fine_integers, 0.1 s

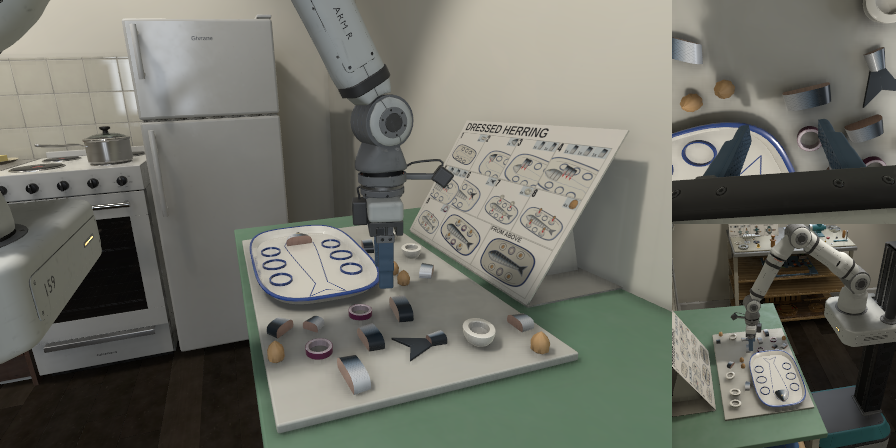R 583 37 73, 1 1 -100, -31 -95 -2, 70. Camera 350 -506 327, 27 92 -29, 95 -29 -4
58348,3669,7265,-30885,4922,-121,6978

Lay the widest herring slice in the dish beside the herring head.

59071,498,5883,-31272,2774,-101,6978
